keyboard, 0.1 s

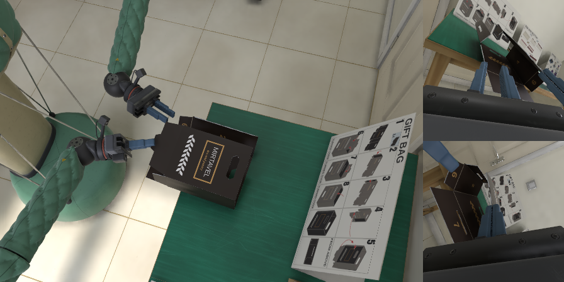R -218 1080 476, 99 -6 8, -5 -99 -16, 1. L -181 1122 585, 81 0 -58, -54 -38 -75, 24. Base. Camera 1969, -4 91 41, 100 4 0

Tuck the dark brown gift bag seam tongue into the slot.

R> x1 L> d2 f1 k2 j1
